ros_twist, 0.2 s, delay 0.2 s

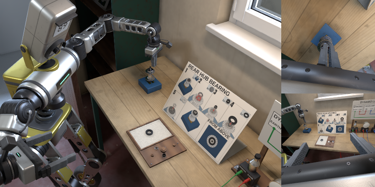R 321 -373 441, 47 84 -26, 88 -46 10, 110. L 380 458 177, 4 0 -100, -26 -97 -1, 5. Base. Camera 664 -742 1019, -22 73 -65, 96 29 0

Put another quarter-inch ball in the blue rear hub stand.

right_twist: {linear: {x: 0.000, y: 0.000, z: 0.000}, angular: {x: 0.00, y: 0.00, z: 0.00}}
right_gripper: {position: 0.110}
left_twist: {linear: {x: -0.005, y: 0.000, z: -0.058}, angular: {x: 0.00, y: 0.00, z: 0.00}}
left_gripper: {position: 0.000}
cmd_vel: {linear: {x: 0.000, y: 0.000}, angular: {z: 0.00}}
